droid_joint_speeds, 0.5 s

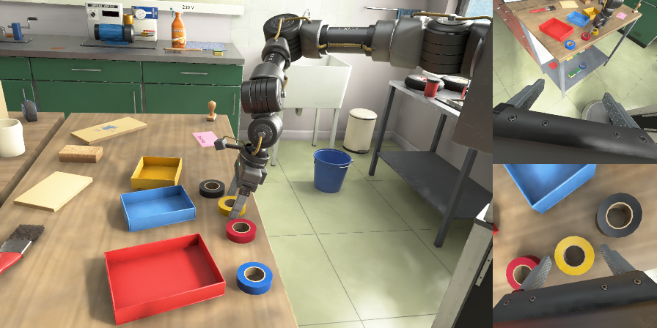R joints 75 77 -102 112 -60 -30 -20, 411 -539 21, 24 -20 -95, -64 -77 0, 93. L joints 74 46 -64 130 -58 0 -95, 443 81 253, 12 -76 -64, -99 -9 -8, 110. Torso joints 842. Camera 977 34 535, -65 -62 -45, -71 70 7

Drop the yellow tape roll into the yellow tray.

[-0.01, -0.01, 0.00, -0.01, 0.01, 0.00, -0.01, 0.50, 0.00, 0.00, 0.00, 0.00, 0.00, 0.00, 0.00, 0.00, 0.000]
